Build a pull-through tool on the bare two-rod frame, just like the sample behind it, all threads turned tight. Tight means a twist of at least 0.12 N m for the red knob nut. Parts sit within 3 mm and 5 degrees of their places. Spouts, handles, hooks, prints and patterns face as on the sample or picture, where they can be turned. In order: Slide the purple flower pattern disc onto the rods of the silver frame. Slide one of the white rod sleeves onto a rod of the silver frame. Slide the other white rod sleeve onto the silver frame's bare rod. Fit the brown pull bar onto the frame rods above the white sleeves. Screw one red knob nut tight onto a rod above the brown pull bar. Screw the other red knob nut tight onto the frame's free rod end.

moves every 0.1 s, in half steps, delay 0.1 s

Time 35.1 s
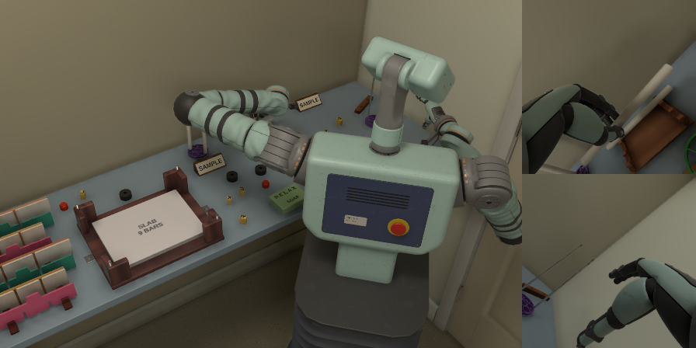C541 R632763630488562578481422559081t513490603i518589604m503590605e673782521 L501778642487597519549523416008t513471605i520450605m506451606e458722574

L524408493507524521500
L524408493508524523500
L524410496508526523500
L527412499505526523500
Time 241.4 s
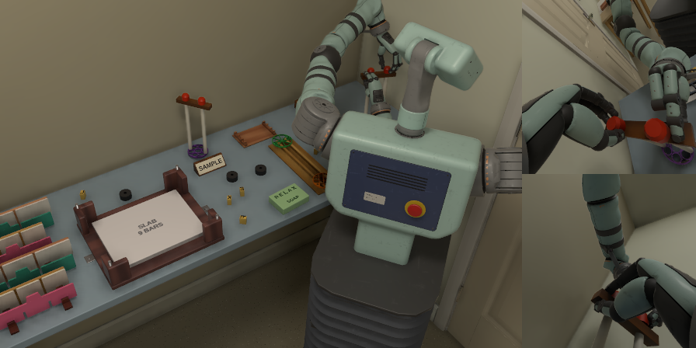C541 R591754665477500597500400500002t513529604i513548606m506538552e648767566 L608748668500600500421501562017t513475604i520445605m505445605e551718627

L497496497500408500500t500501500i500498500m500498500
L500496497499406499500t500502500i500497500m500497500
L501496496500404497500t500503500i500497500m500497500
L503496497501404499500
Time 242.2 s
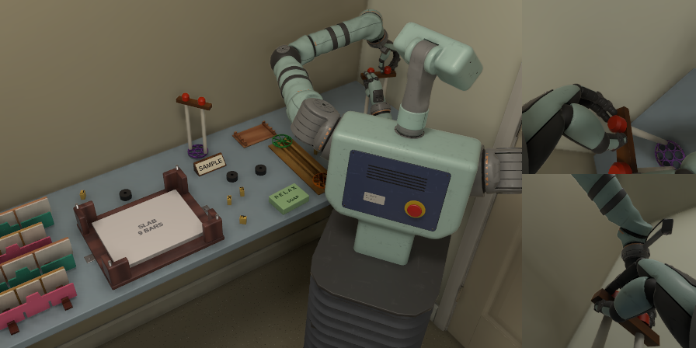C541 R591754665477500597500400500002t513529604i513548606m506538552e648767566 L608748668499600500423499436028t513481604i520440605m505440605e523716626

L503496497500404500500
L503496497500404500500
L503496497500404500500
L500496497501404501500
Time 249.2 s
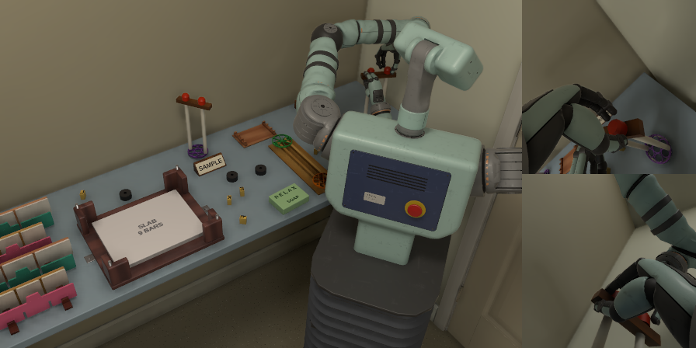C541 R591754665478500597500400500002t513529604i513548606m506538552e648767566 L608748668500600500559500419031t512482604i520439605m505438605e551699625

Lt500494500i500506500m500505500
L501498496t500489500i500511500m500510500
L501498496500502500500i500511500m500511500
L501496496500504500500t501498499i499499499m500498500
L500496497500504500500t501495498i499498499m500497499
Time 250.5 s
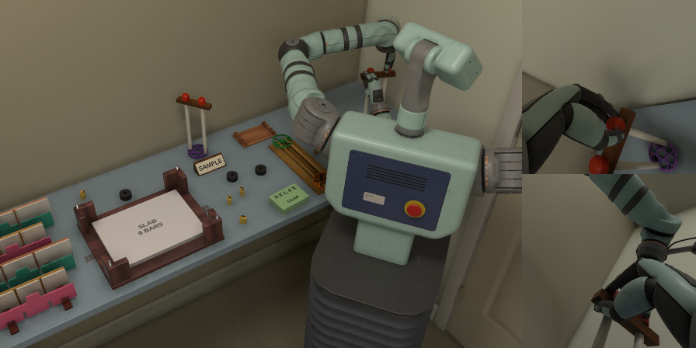C541 R591754665477500597500400500002t513529604i513548606m506538552e648767566 L608748668499600499456499410016t513474604i520446605m505445604e529712627

L501496499500610497500
L501496499500610497500i500506498
L501496499501608499500
L501496499500608500500
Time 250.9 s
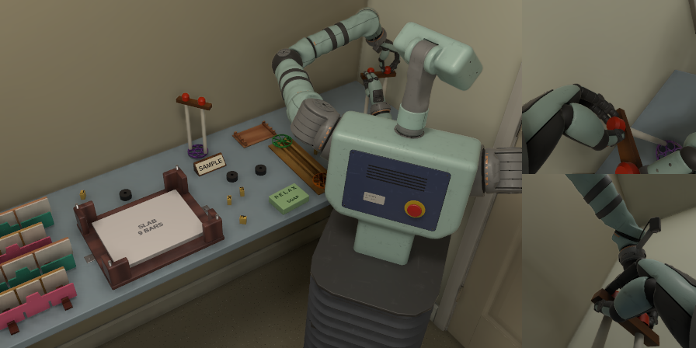C541 R591754665477500597500400500002t513529604i513548606m506538552e648767566 L608748668500600500404499471016t513474604i520446605m505445605e524720626

L503496497500608500500
L503496497500610500500
L503496497500602500500
L503496494500564500500
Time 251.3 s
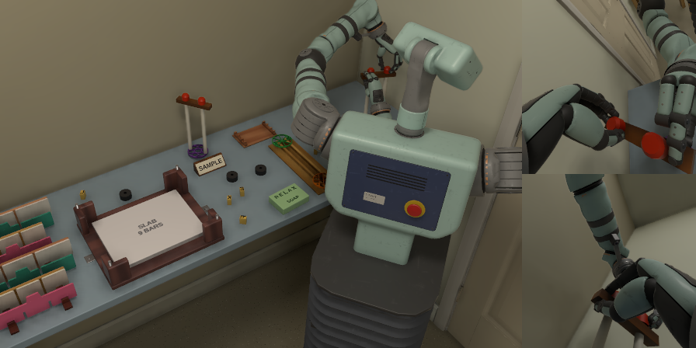C541 R591754665478500597500400500002t513529604i513548606m506538552e648767566 L608748668500600499413501550016t513474604i520447605m505445605e542721627

Lt499488496m500505498
hold
hold
Li499505499
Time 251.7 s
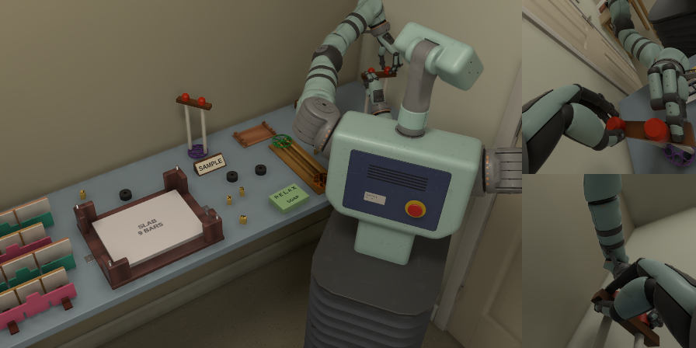C541 R591754665478500597500400500002t513529604i513548606m506538552e648767566 L609748668501600499424501565016t513474604i520447605m505445605e553717626

L501496496501498501500t500494498i499502499m500502499
L503496494501488501500t500501500i500499500m500500501
L501496496500456500500m500499500
Rt504529486i508465478 L499496496500422500500t500501500i500498500m500498500
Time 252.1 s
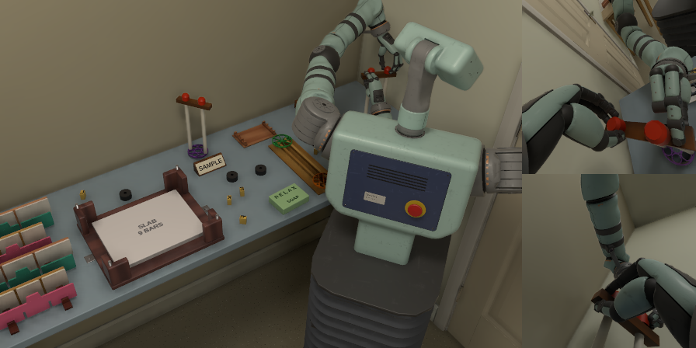C541 R591754665478500597500400500002t513529604i513548606m506538552e648767566 L609748668500600500419500558018t513476604i520446605m505445605e551718627

L497496497500408500500t500501500i500498500m500497500
L497496497501404499500t500503500i500496500m500496500
L500496497501404499500t501506500i500495500
L504498496499406499500t500505500m500497500
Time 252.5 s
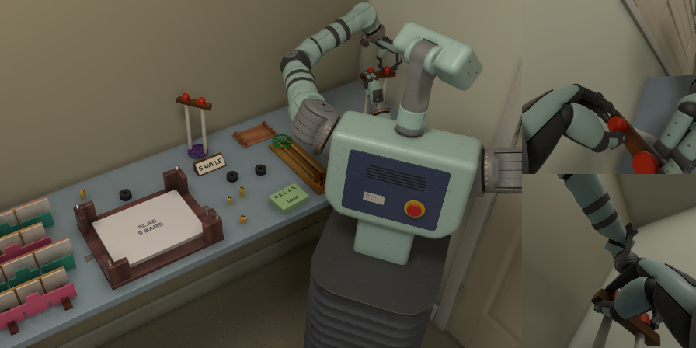C541 R590754665477500597500400500002t513529604i513548606m506538552e648767566 L608748668499600500400499493024t512478604i520443605m505441605e531722627

L504498496499406499500t500503500
L500498497500406500500
L500496497500406500500
L501496499501404499500
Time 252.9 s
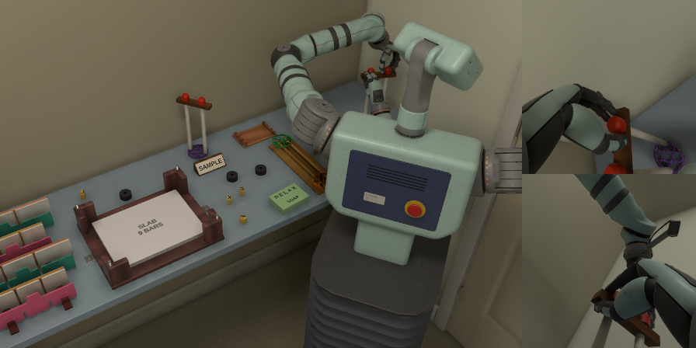C541 R591754665478500597500400500002t513529604i513548606m506538552e648767566 L608748668499600500429499430030t513482604i520439605m505439605e523716626

L501496499501404499500
L503496497500404500500
L503496497500404500500
L501496499500404500500
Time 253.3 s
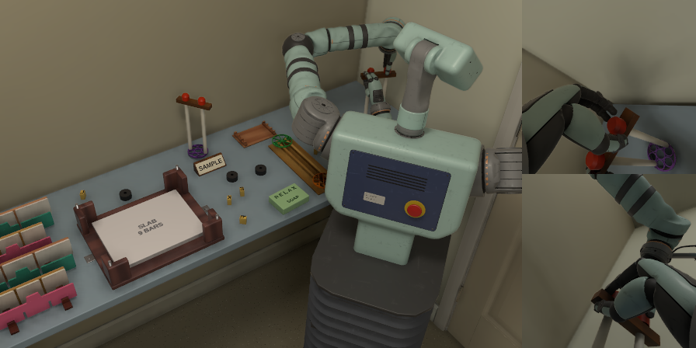C541 R591754665478500597500400500002t513529604i513548606m506538552e648767566 L609748668501600500493500400030t513482604i520439605m505439605e532708627

L500496497499404501500
L501496496500412503500
L501494496500444503500
hold
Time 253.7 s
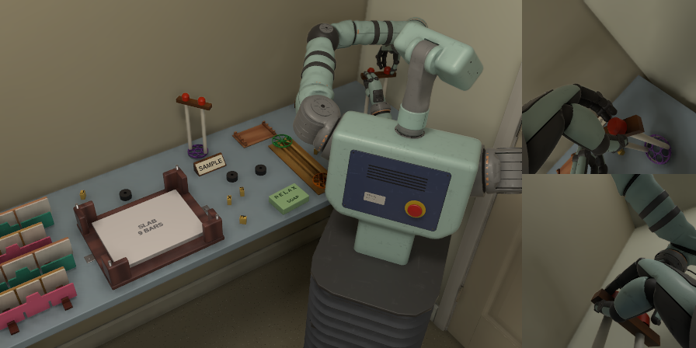C541 R591754665478500597500400500002t513529604i513548606m506538552e648767566 L609748668500600500555500417030t513482604i520439605m505439605e549699625

L500496497500496500500
hold
hold
hold
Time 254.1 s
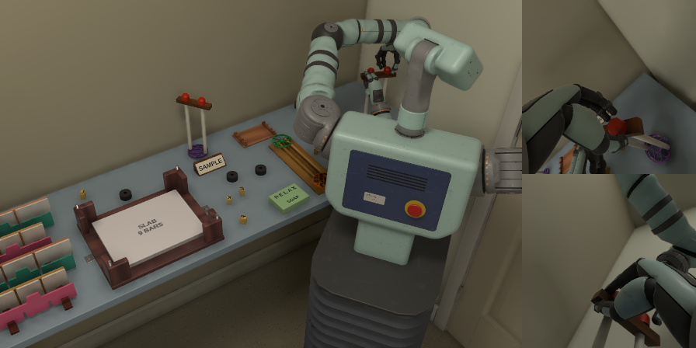C541 R591754665478500597500400500002t513529604i513548606m506538552e648767566 L608748668500600500559500419030t513482604i520439605m505439605e552698624

L500498497500502500500t500497500i500501500m500502500
Lt500492500i500507500m500507500
L499496499500502500500t500489500i500511500m500511500
L499496499500504500500t500496499i499501500m500501499
L500498497500504500500t500494498i499500500m500500499
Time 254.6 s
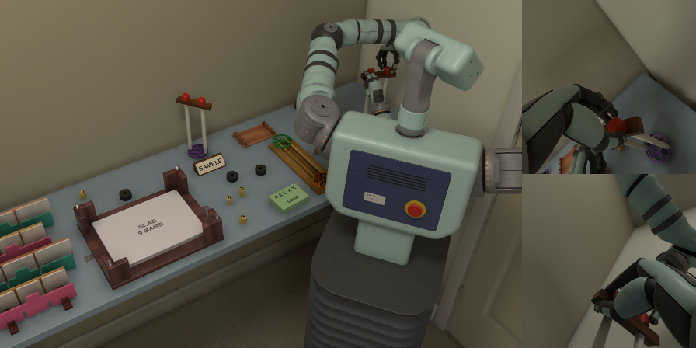C541 R591754665477500597500400500002t513529604i513548606m506538552e648767566 L608748668500600500558500419019t513477605i521445605m505445605e551698624

L500498497500510500500t501489496i499502498m500501498
L501498499500548500500m500503499
L500498497500588500500t500489497i499506498m500505498
L497496497500604500500t500490498i499506499m500505499
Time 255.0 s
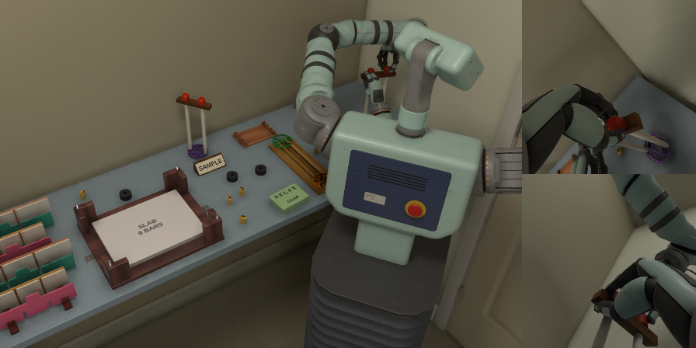C541 R591754665477500597500400500002t513529604i513548606m506538552e648766566 L609748668500600500544500410016t513474603i520444605m505445604e547700625

L497494497500608500500
L500496497500610497500
L501496499500610497500t501489497i499507499m500505499
L501496499500610500500
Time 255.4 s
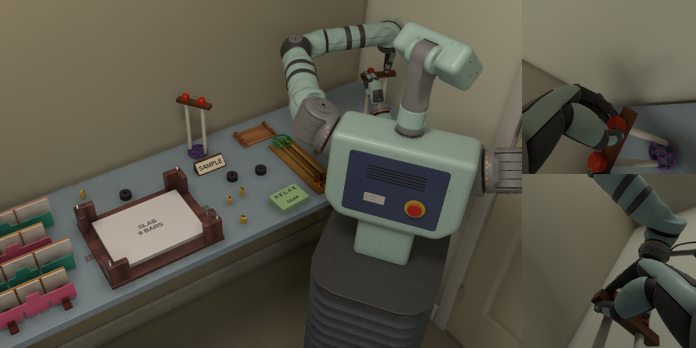C541 R591754665477500597500400500002t512529604i513548606m506538552e648767566 L608748668500600499466499406016t513474604i520445605m505446604e528711626

L503496500500610500500
L501496499500608497500
L501496499500608497500
L501496499500608500500
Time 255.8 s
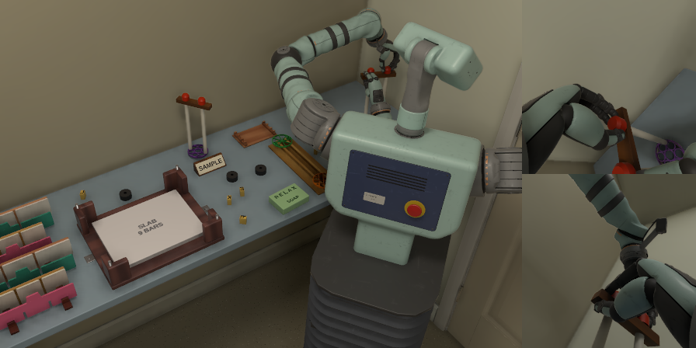C541 R591754665477500597500400500002t513529604i513548606m506538552e648767566 L608748668499600500408499461016t513474604i520445605m506446605e524719626

L503498497500610500500
L504498496500610500500
L501496496500602500500
L501496496501562501500
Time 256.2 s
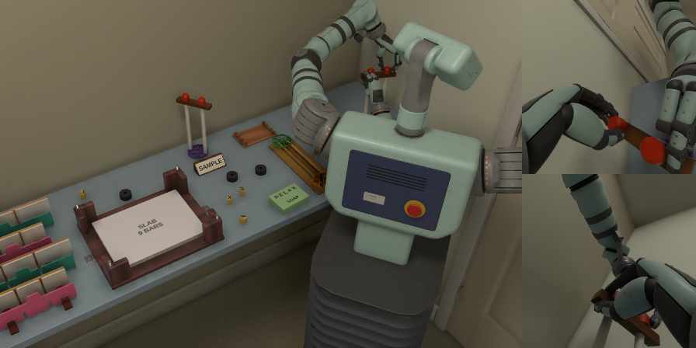C541 R591754665478500597500400500002t513529604i513548606m506538552e648767566 L608748668500600499409501541016t513474604i520445605m506446605e542720627

L500496494501522501500
L497496494
hold
hold
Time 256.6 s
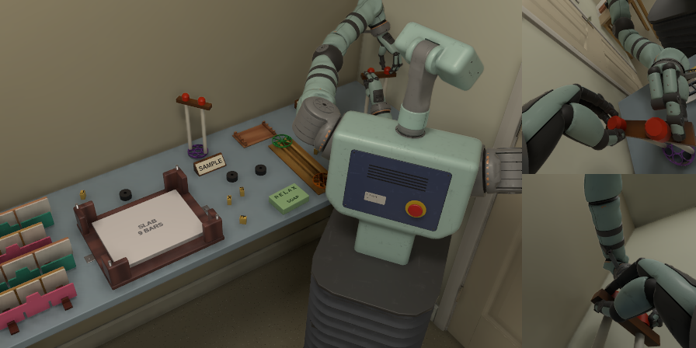C541 R591754665477500597500400500002t513529604i513548606m506538552e648767566 L609748668501600499424501565016t513474604i520445605m506446605e553717626

hold
L501498496501496501500t500490497i500505498
L501496496501488501500t500496499i500502499m500502499
L500496497500456500500t500501500i500499500m500499500
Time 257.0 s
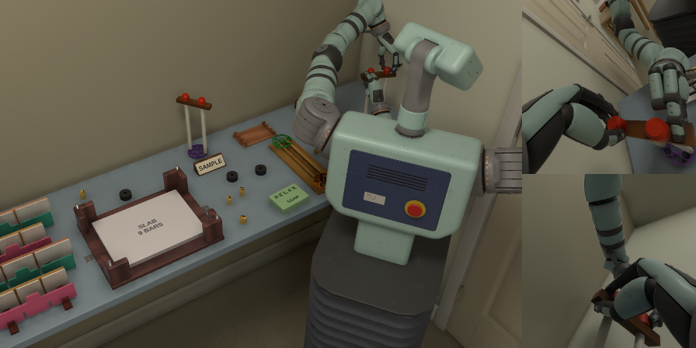C541 R591754665477500597500400500002t513529604i513548606m506538552e648767566 L609748668500600500423500564016t513474604i520445605m506446605e553717626

L497496497500422500500t500501500e408538506
L496496496500408500500t501501500i500498500m500498500
Rt505530485i508466478 L499496496501404499500t501502500i500497500m500497500
L503498497501404499500t501506500i500495500m500495500
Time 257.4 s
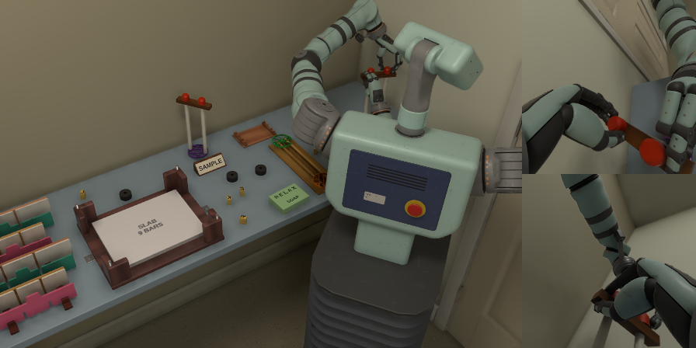C541 R591754665477500597500400500002t513529604i513548606m506538552e648766566 L608748668499600500402499521019t512476604i520444605m506444605e536723627

L503498497501406499500t500506500m500495500
L503496497499406499500
L501496496499406499500
L500498497500406500500
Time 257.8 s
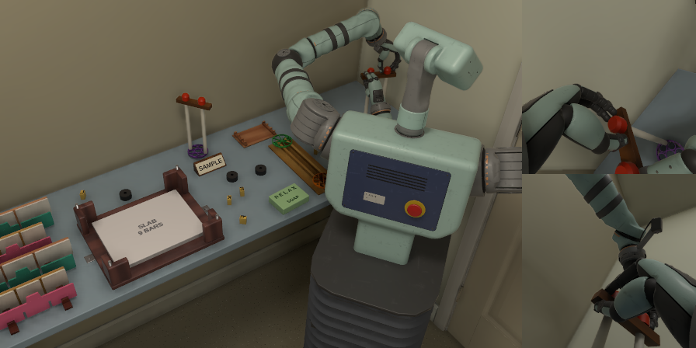C541 R591754665478500597500400500002t513529604i513548606m506538552e648766566 L608748668499600500413499451030t513482604i520439605m506439605e524719626

L501496499500404500500
L503496497501404499500
L503496497501404499500
L503496497500404500500
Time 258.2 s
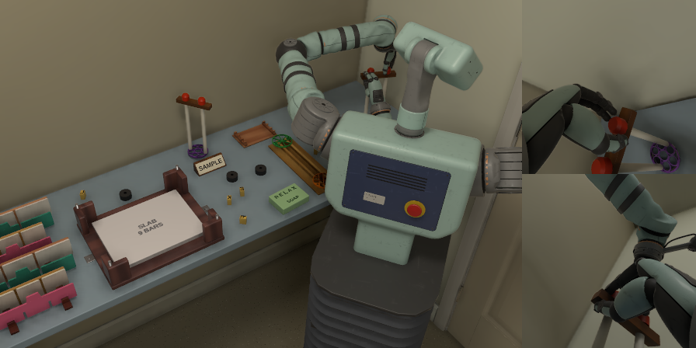C541 R591754665478500597500400500002t513529604i513548606m506538552e648766566 L608748668500600500467500406031t513483604i520439605m506439605e528711626

L501496499499404501500
L500496497499404501500
L501496496501412501500
L501494496501444501500
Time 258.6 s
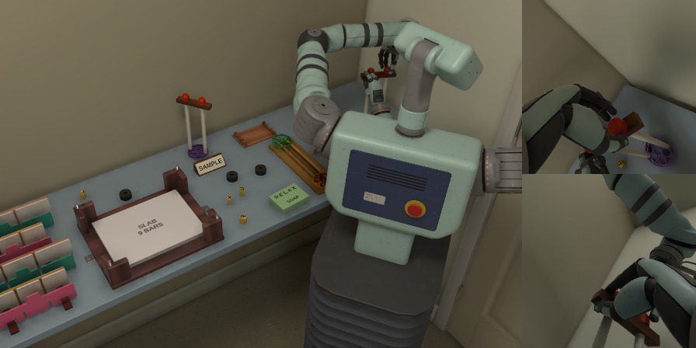C541 R591754665478500597500400500002t513529604i513548606m506538552e648766566 L608748668501600500537499407031t513483604i520439605m506439605e544703626

hold
hold
hold
hold
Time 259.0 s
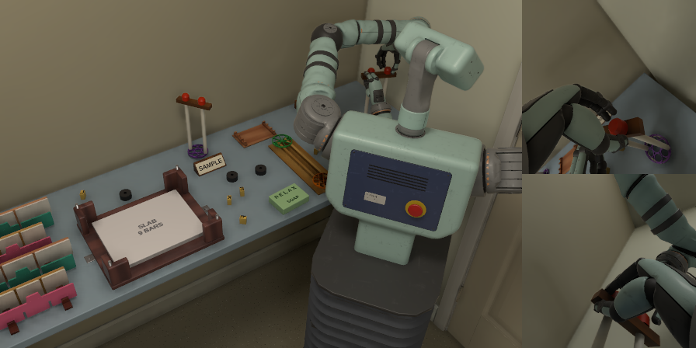C541 R591754665478500597500400500002t513529604i513548606m506538552e648766566 L608748668500600501559500419031t513483604i520439605m506439605e551699625

hold
Lt500497500i500502500m500502500
L501498499500502500500t500491500i500508500m500507500
Lt500491500i500510500m500509500
L500498497500502500500t500495499i500502499m500502499
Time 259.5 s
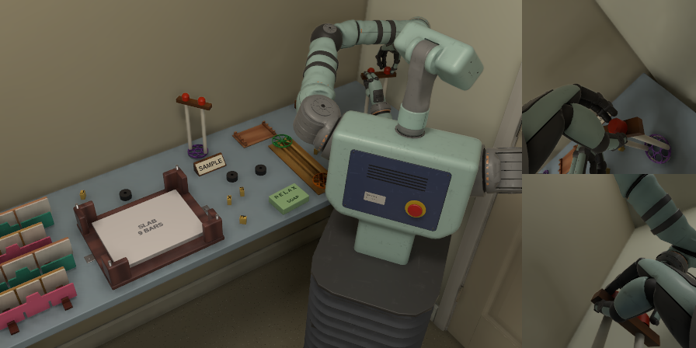C541 R591754665478500597500400500002t513529604i513548606m506538552e648766566 L609748668500600500558500419023t513478605i520443605m506443605e551699625

L500498497500504500500t500493498i499500499m500500499
L500496497500512500500t501488496i499502498m499502498
L500496497500548500500t500490497i499504499
L500498497500586500500t500490498i500507499m500505499
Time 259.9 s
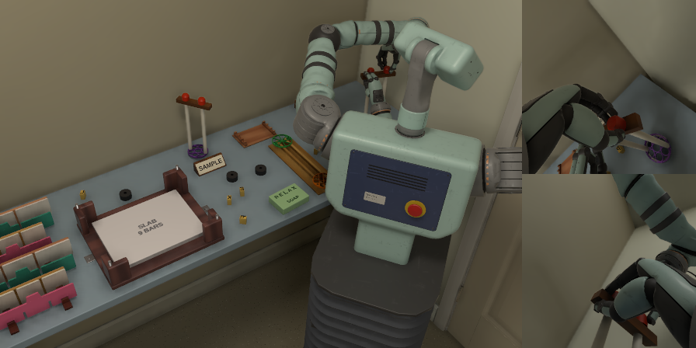C541 R591754665477500597500400500002t513529604i513548606m506538552e648766566 L609748668500600500550500413017t514474604i520444605m505444604e550700625

L497496497500604500500t500491498
L497496497500610500500m500505499
L499496499500610500500t500489496i499507498m500506498
L501498499499610499500t500488496
